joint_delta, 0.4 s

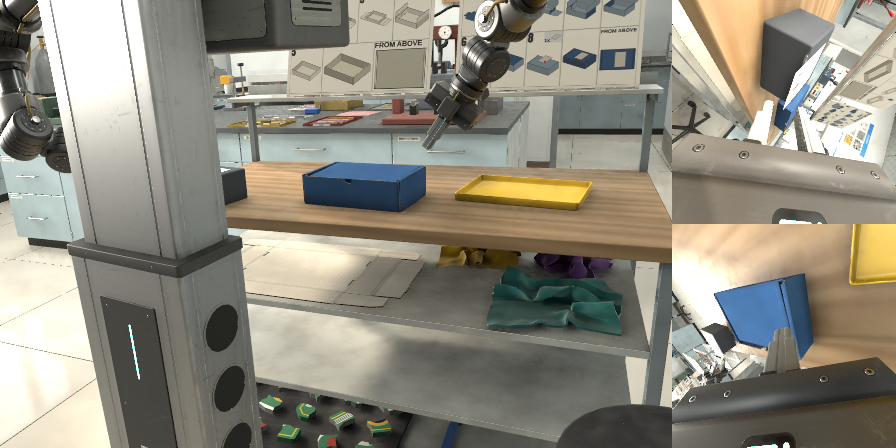R joints 84 34 -112 91 -36 14 -33, 540 -131 134, -2 57 -82, 3 -82 -58, 0. L joints 17 77 -119 114 64 11 -36, 261 382 89, 78 -50 -39, 43 -4 90, 30. Torso joints 836. Base. Camera -595 -582 331, 81 50 -29, 51 -86 -5

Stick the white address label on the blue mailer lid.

R500500500500500500500501 L526485523484468470523500
